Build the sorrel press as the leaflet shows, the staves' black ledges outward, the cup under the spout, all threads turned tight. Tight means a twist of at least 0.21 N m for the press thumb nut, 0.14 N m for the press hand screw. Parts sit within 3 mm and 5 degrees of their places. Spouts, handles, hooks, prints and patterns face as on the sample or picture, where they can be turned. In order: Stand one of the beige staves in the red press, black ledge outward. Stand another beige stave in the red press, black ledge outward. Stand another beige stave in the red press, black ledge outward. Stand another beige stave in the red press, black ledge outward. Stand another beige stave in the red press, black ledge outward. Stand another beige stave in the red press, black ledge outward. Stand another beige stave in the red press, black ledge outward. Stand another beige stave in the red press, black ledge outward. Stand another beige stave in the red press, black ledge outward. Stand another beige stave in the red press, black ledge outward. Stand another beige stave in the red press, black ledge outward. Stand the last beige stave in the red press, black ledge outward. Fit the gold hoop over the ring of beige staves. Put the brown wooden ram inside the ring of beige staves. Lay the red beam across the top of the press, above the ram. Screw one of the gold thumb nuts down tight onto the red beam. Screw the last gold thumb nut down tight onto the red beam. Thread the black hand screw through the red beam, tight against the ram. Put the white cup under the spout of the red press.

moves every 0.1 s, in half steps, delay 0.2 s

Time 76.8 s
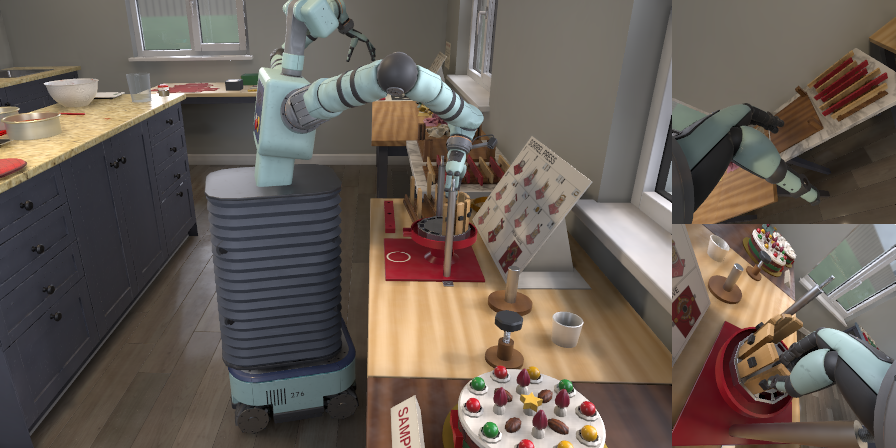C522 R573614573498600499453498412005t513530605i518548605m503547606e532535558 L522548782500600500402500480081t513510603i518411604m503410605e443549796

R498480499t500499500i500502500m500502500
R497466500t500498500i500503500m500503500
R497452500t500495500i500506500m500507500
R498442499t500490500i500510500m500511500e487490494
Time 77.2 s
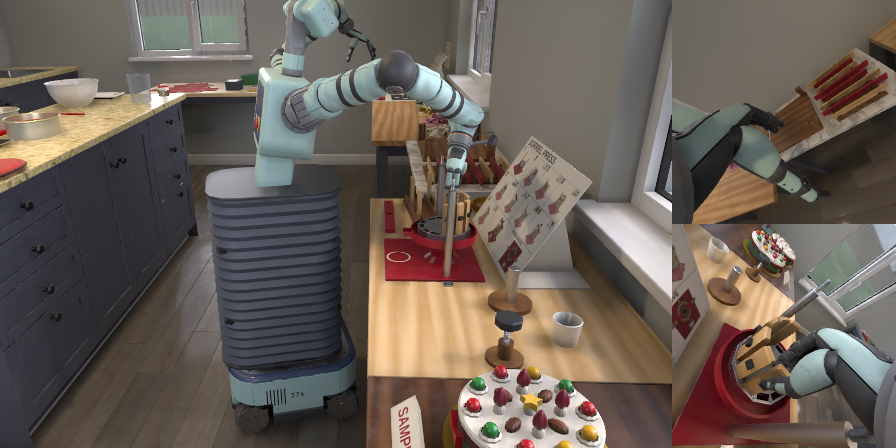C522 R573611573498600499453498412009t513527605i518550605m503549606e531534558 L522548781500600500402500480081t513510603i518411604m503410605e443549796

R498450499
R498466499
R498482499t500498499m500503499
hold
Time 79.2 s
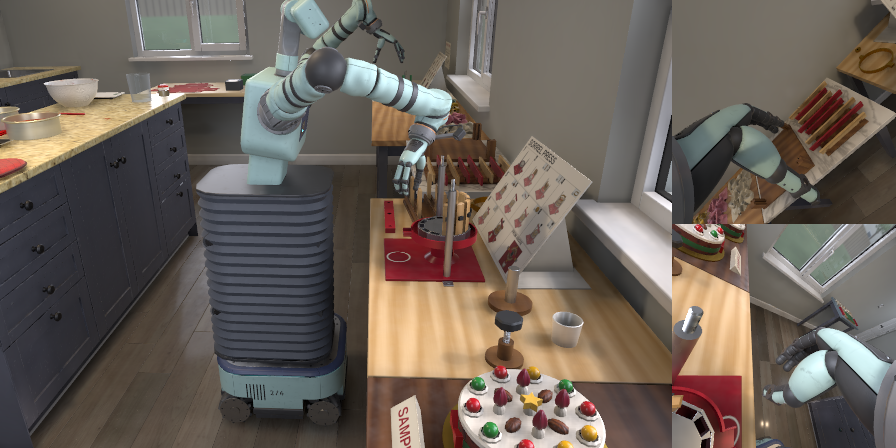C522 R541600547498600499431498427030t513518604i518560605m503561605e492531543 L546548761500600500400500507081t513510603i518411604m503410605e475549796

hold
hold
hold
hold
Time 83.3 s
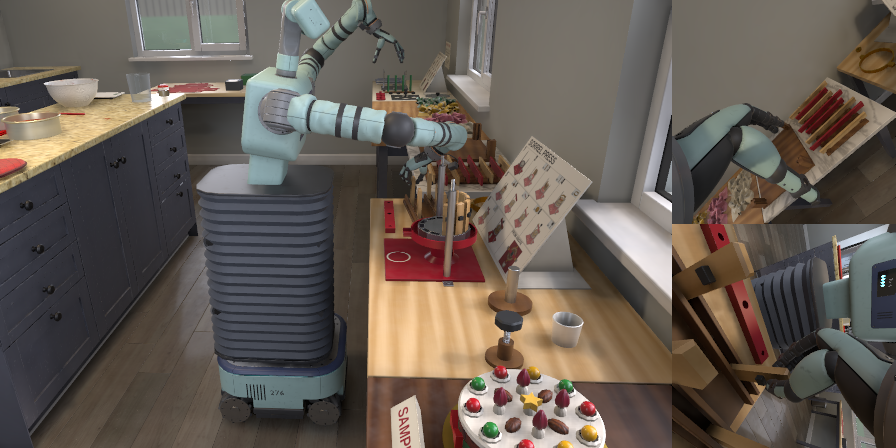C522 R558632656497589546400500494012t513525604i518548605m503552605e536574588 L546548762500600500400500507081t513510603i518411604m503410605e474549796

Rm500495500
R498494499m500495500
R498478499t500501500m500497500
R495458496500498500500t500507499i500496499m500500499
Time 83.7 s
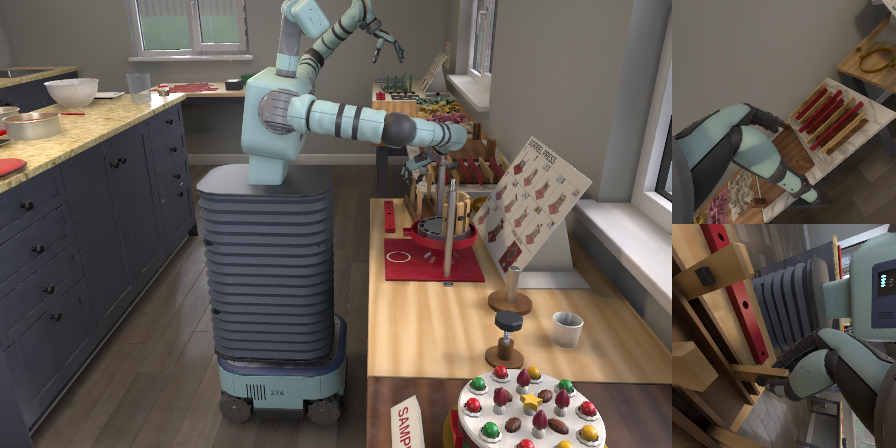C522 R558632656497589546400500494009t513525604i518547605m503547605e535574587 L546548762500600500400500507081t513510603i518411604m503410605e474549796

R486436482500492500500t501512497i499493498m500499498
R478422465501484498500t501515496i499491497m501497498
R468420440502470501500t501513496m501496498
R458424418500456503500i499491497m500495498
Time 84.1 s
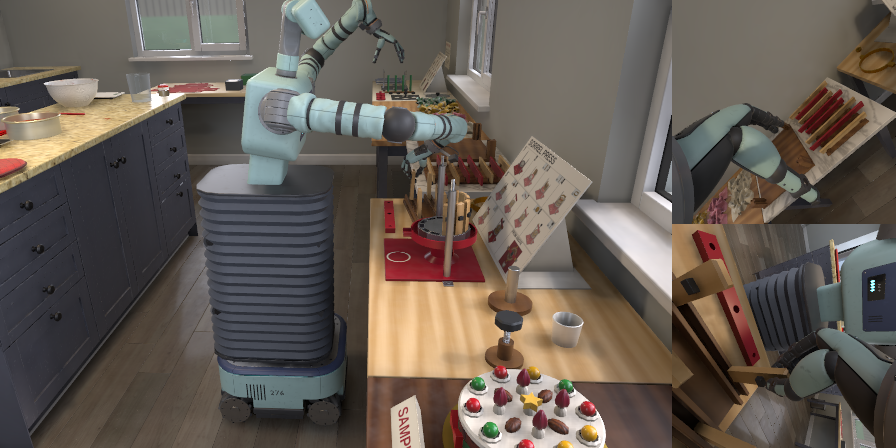C522 R557624654496589546400500492006t513527604i518546605m503546605e535569585 L546548762500600500400500507081t513510603i518411604m503410605e474549796

R457432404500448500500
R462438398500444500500
R470444394499442502500i500491496
R482448391499442502500
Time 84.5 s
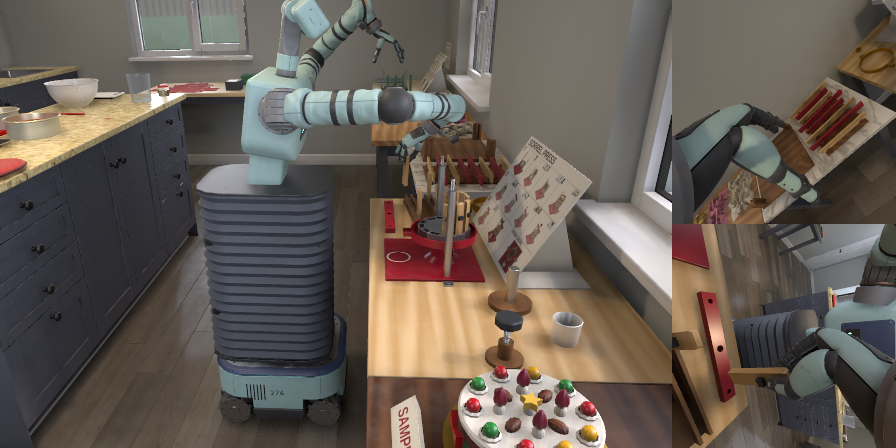C522 R549608638484588544407501463005t513528604i517546605m503545605e532554575 L546548762500600500400500507081t513510603i518411604m503410605e474549796

R497452388499442502500
R512456386499444502500
R530462388499444502500
R544468389497442500500
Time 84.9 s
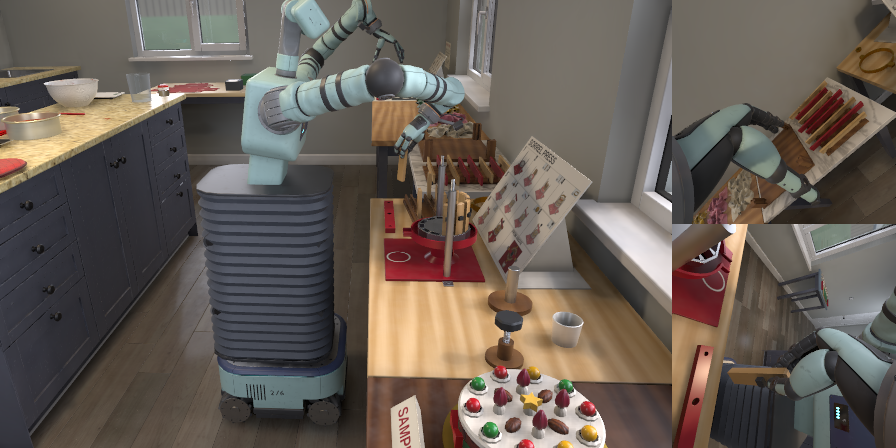C522 R545597614467588533430501428005t513528604i517546605m503545605e525537569 L546548762500600500400500507081t513510603i518411604m503410605e474549796

R557476396497442500500
R563484404497446500500
R560498417497456497500
R552512434497466497500
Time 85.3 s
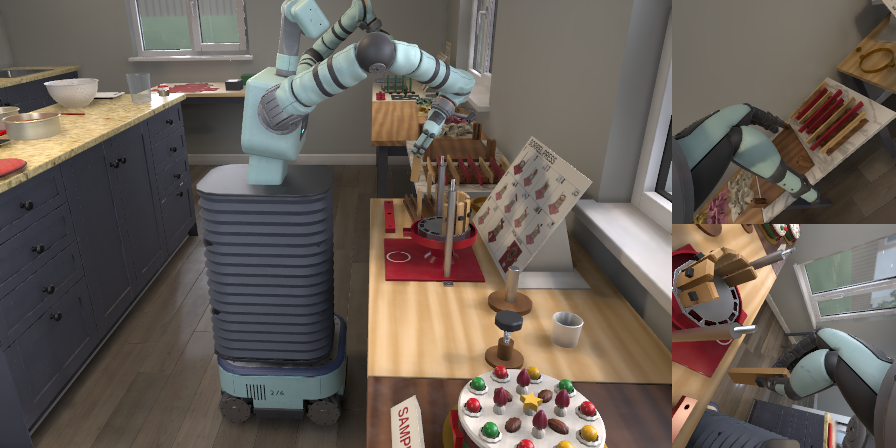C522 R554590591456588517465501406005t513528604i517546605m503545605e520524573 L546548762500600500400500507081t513510603i518411604m503410605e474549796

R533532457498478499500
R515550476498486499500
R506560490
R500560497
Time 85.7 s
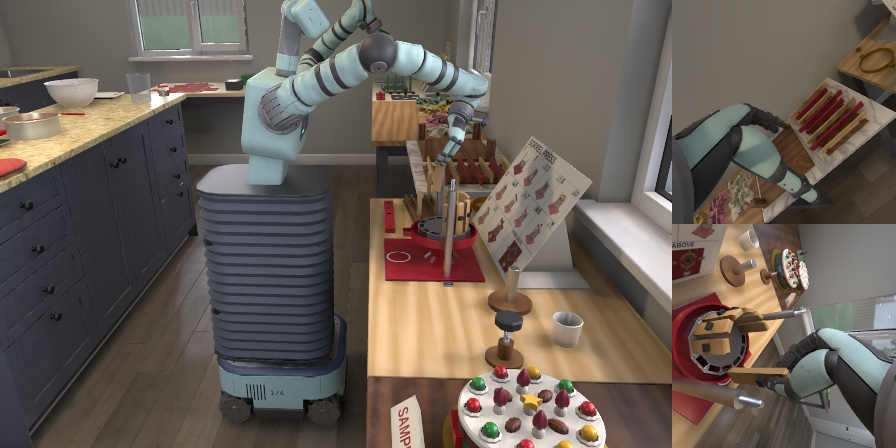C522 R565593577453588505490501401005t513528604i517546605m503545605e522526574 L546548762500600500400500507081t513510603i518411604m503410605e474549796

R498546499500498500500
R497530497
R496514499
hold
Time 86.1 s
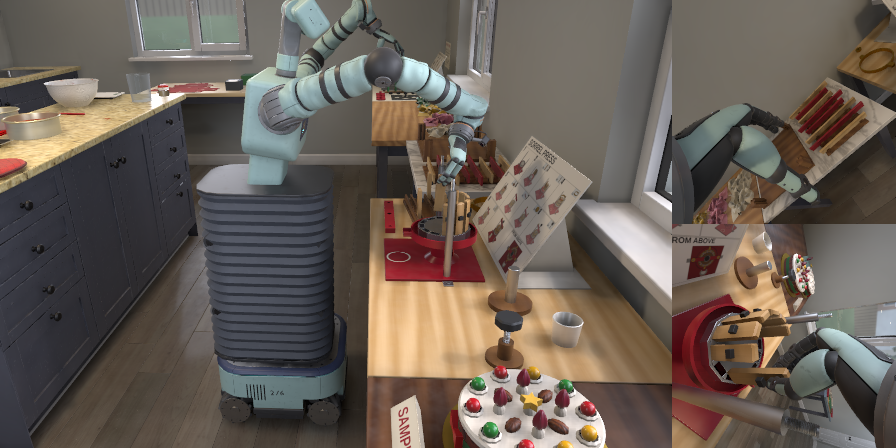C522 R566606575453588503493500400005t513528604i517546605m503545605e525534573 L546548762500600500400500507081t513510603i518411604m503410605e474549796

R498496499
hold
R498498499500498497500
R500500497501492490500
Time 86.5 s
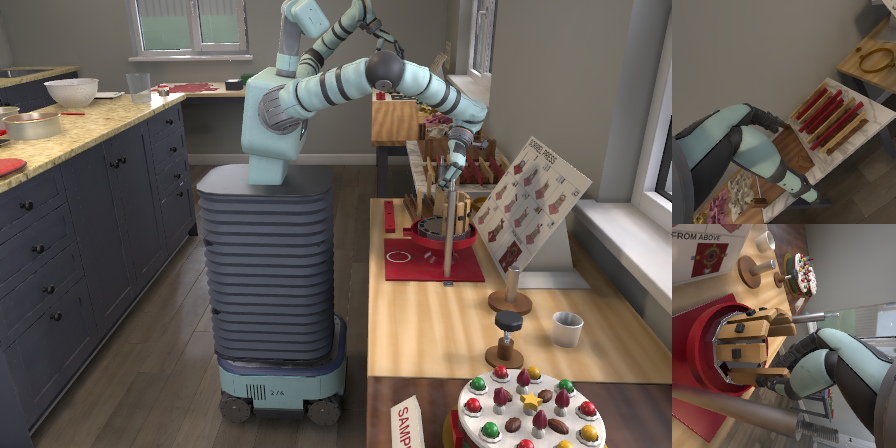C522 R566608575453588503493500400005t513528604i517546605m503545605e526535573 L546548762500600500400500507081t513510603i518411604m503410605e474549796

R501502496502486483500
R500504494502490486500
R498506499501494493500t500513496
R498508499
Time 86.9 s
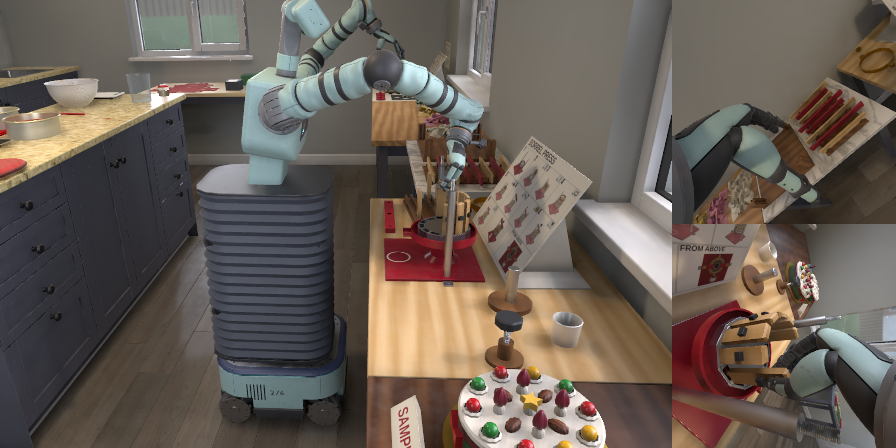C522 R567609575459591501499501400005t513528604i517546605m503545605e524534570 L546548762500600500400500507081t513510603i518411604m503410605e474549796

R498510499500500500500
R498510499
R498508499
R497508497
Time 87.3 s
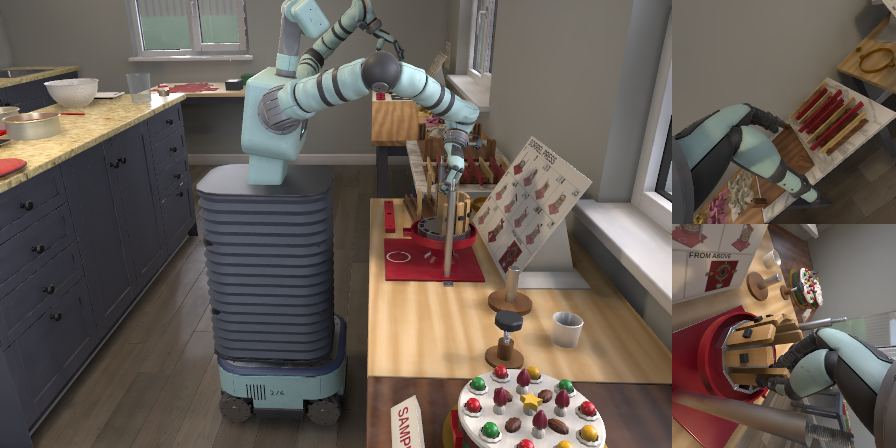C522 R567611575462592500502501400005t512528604i517545605m503545605e523535568 L546548762500600500400500507081t513510603i518411604m503410605e474549796

R496508499
R497508500
R498508499
hold
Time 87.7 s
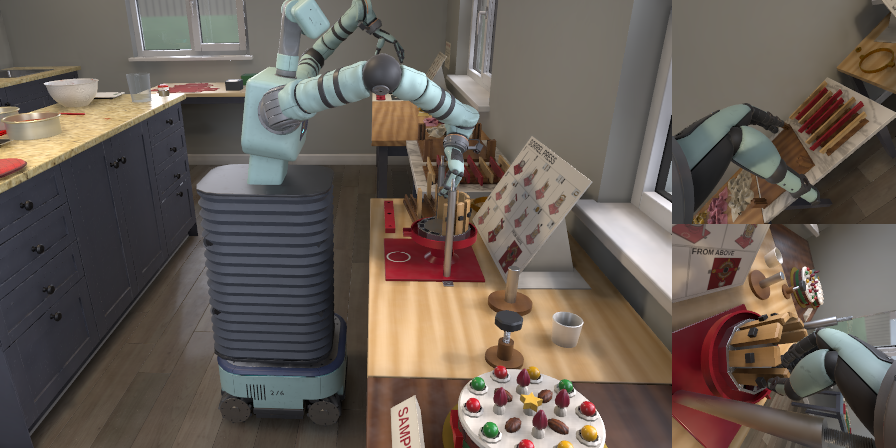C522 R567613575462592500502501400005t512528604i517545605m503545605e524537568 L546548762500600500400500507081t513510603i518411604m503410605e474549796

hold
hold
hold
hold
R497498497
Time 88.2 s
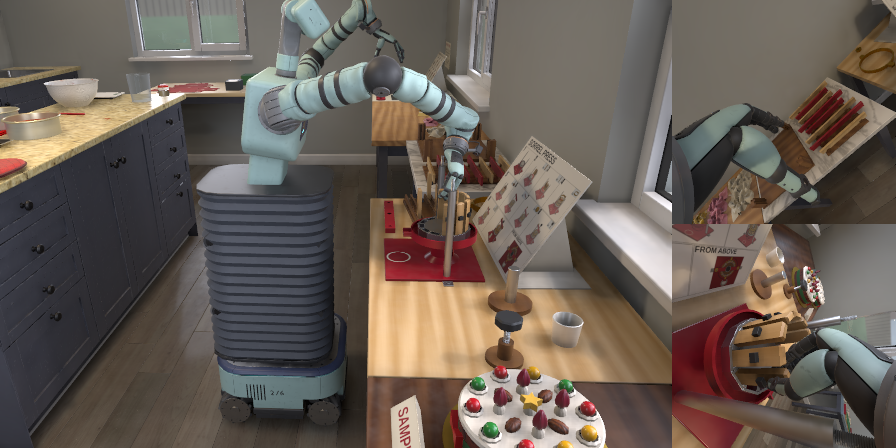C522 R567615575462592500502501400005t512528604i517545605m503545605e524538568 L546548762500600500400500507081t513510603i518411604m503410605e474549796

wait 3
R497496497t500507498i500496498m500498499
Rt499500500i500499500m500499500
R498494499t500499500i500501500m500501500
R498490499t500499500i500502500m500502500
R497480500t500498500i500502500m500503500
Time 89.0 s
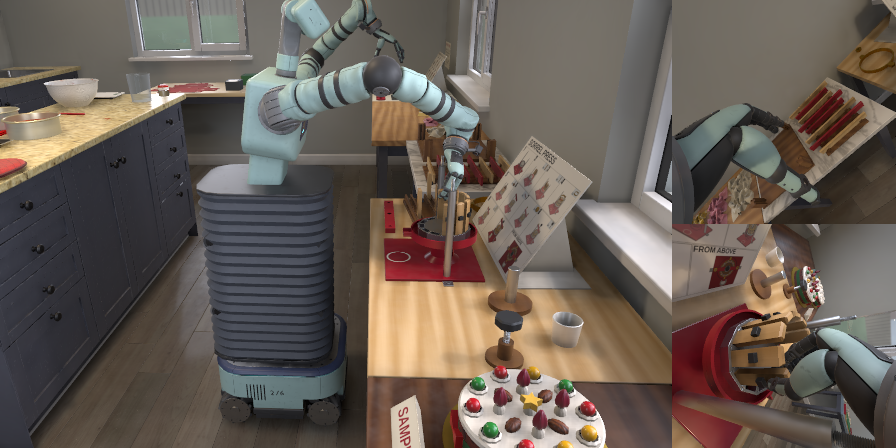C522 R567614575462592500502501400006t512527605i518546605m503546605e524537568 L546548762500600500400500507081t513510603i518411604m503410605e474549796

R496462499t500498500i500503500m500503500
R498434499t500492500i500510500m500511500
R498414499500502500500t501492500i500512500m500512500
R497410497498508499500t501495500m501510500
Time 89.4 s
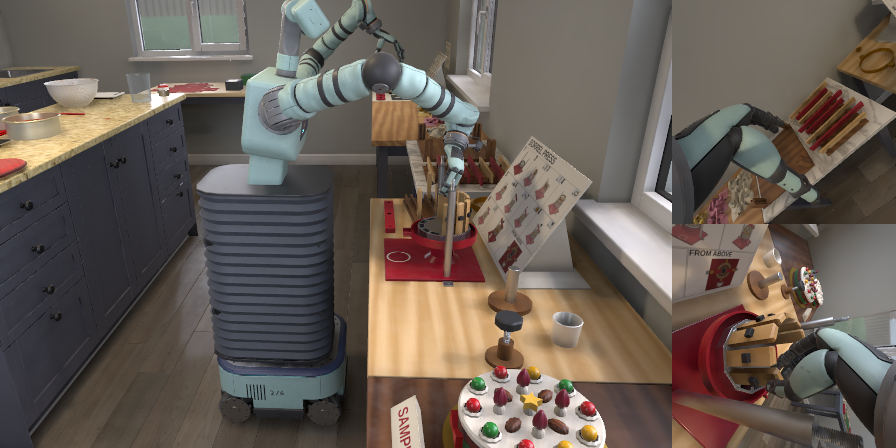C522 R567610575462592500502501400011t512524605i518548605m503549605e523535568 L546548762500600500400500507081t513510603i518411604m503410605e474549796

R496418499500516497500
R500436503501518496500e494476513
R506456511500520494500e504490517
R516478527498528493500e520504531
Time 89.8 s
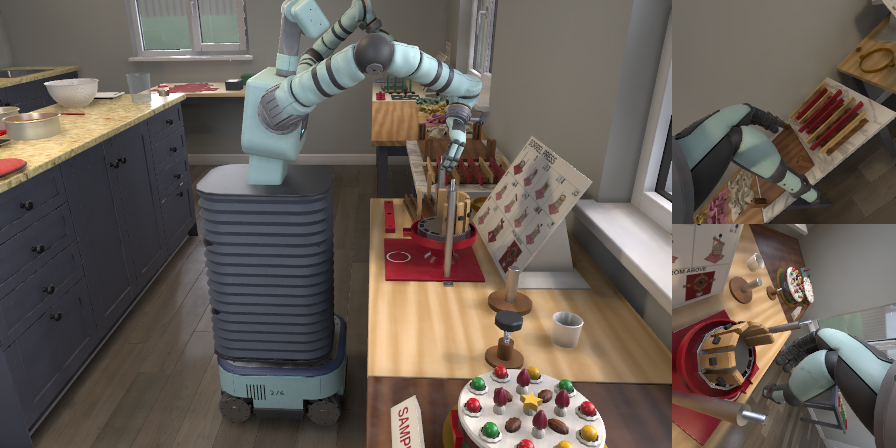C522 R567592575463593503495501400029t513518605i518560605m503560605e519524570 L546548762500600500400500507081t513510603i518411604m503410605e474549796

R526496547497536492500e534518546
R532508563495544490500
R535516573495550488500
R529522579495552488500
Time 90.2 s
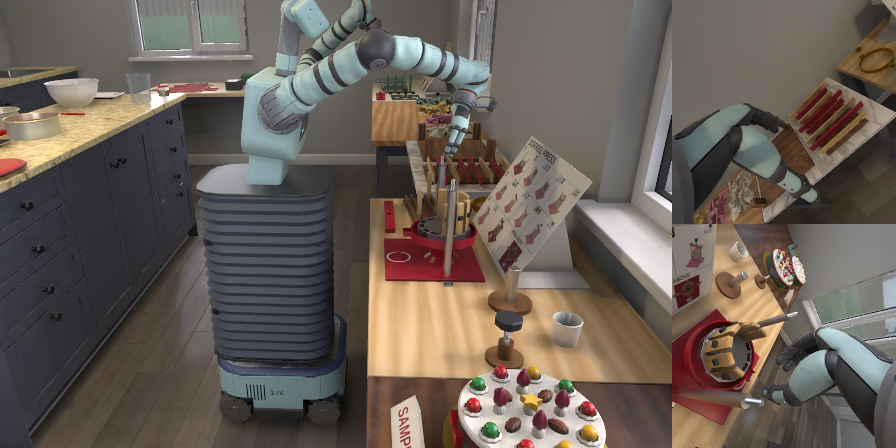C522 R571587581470595509475501403030t513518605i518560605m504561605e522524576 L546548762500600500400500506081t513510603i518411604m503410605e474549796

R522526581492554488500
R514528581492554488500
R507532580491552489500
R500536579489552491500
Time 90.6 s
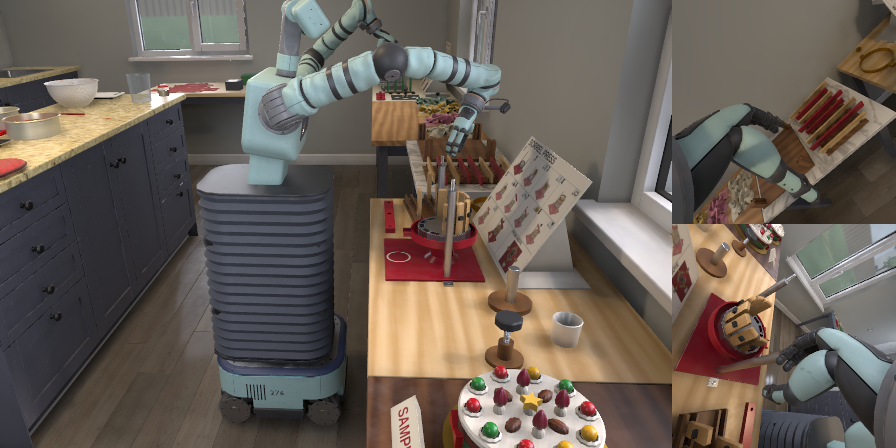C522 R578592599482598513439500421030t513518605i518560605m504561605e531533590 L546548762500600500400500506081t513510603i518411604m503410605e474549796

R494540580491554492500
R487542576490554494500
R482546575488552495500
R479552572488550495500e509562514
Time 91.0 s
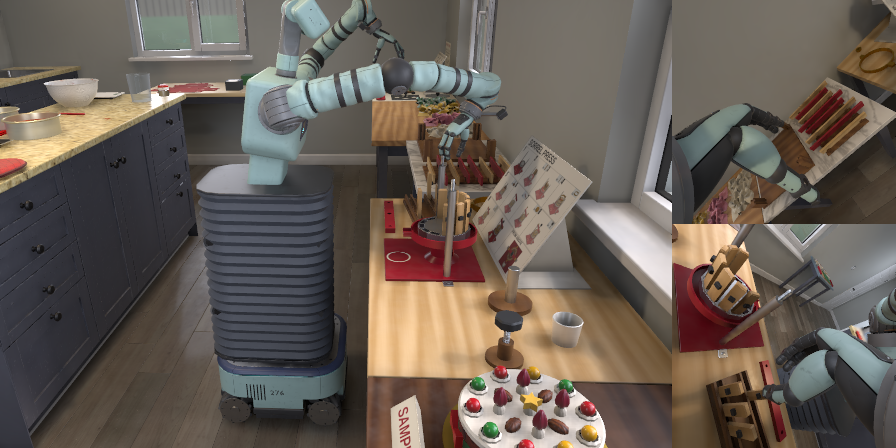C522 R580600617494599510413500451030t513518605i518560605m504561605e536543599 L546548762500600500400500507081t513510603i518411604m503410605e474549796

R477558565490546496500e509568511
R480560547494532498500e505562507
R488558526497518497500
R492544512498508499500
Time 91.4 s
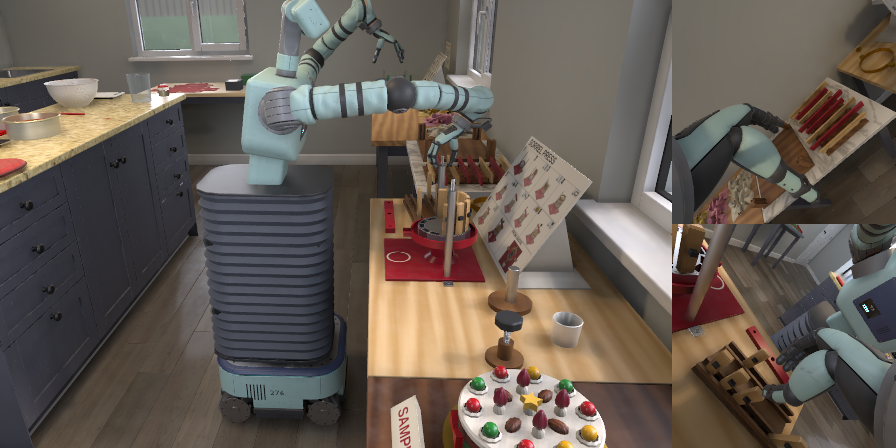C522 R576612633499600502401500487030t513518605i518560605m504561605e538556602 L546548762500600500400500507081t513510603i518411604m503410605e474549796

R496530502
R496514499
hold
hold
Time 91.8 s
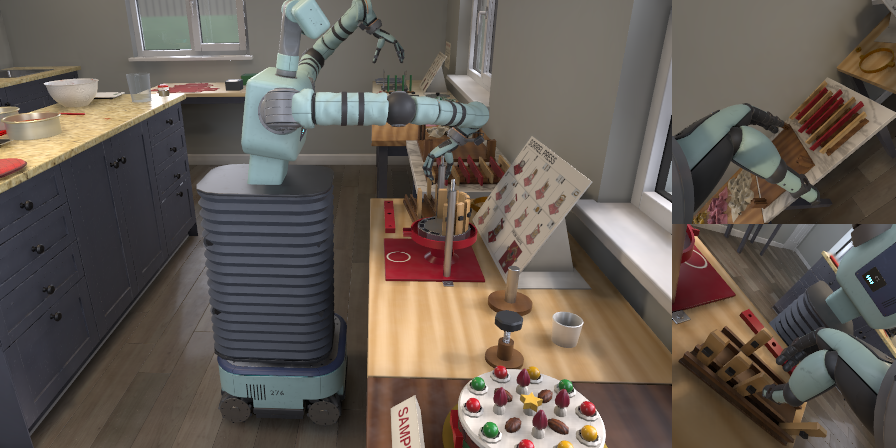C522 R575622637500600500400500495030t513518605i518560605m504561605e538564604 L546548762500600500400500507081t513510603i518411604m503410605e474549796

hold
R495508496t500507500i500495500m500495500
R495520496
R495526496t500507500i500495500m500495500
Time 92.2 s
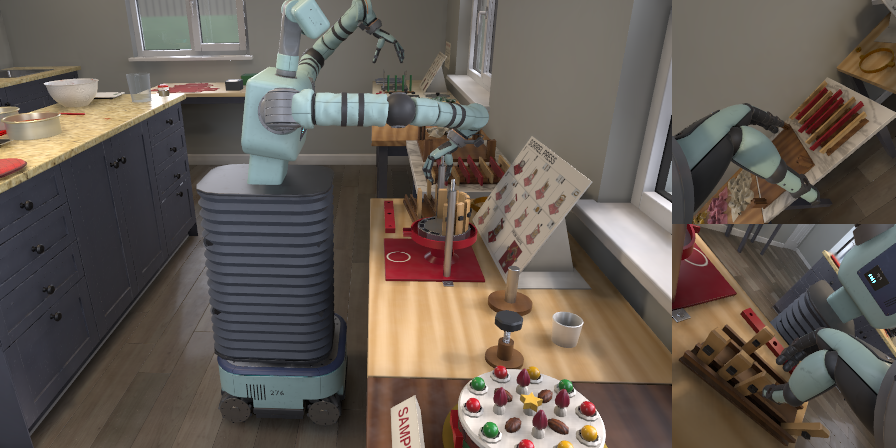C522 R575623637500600500400500495030t513518605i518560605m504561605e538564604 L546548762500600500400500507081t513510603i518411604m503410605e474549796

R497526497t500505500i500495500m500495500
R496524499t500505500i500495500m500495500
R494516498t500505500i500495500m500495500
R495506496t500505500i500495500m500495500
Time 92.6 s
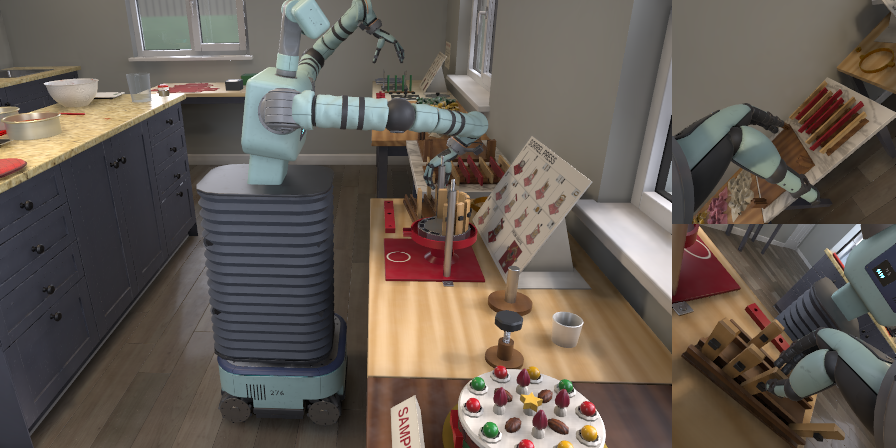C522 R575630637500600500400500495015t513526605i518554605m504554605e538568604 L546548762500600500400500507081t513510603i518411604m503410605e474549796

R497500497t500505500i500495500m500495500
Rt500501500i500498500m500494500
R497498497500498500500t500505498i500498499m500499499
R497498497t501511496i500495498m500499498
